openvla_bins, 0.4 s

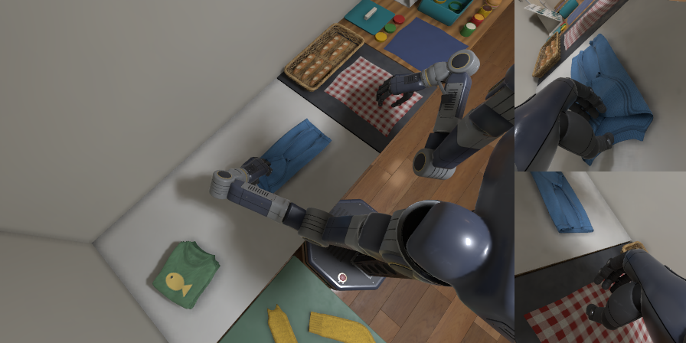R 480 -250 942, -5 34 94, -98 -17 2, 32, tips 15 24 124, 21 70 125, 4 70 125, -13 71 122, -28 73 109. L 17 22 955, 14 25 96, -72 69 -8, 32, tips 15 -24 124, 21 -71 125, 4 -70 125, -13 -71 122, -27 -73 109. Base. Camera 930, -4 -35 -94

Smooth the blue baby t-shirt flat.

128 126 128 133 133 165 85 128 128 128 128 128 128 128 128 128 128 128 128 128 128 128 129 131 136 129 130 127 85 128 128 128 128 128 128 128 128 128 128 128 128 128 128 128 128 128 128
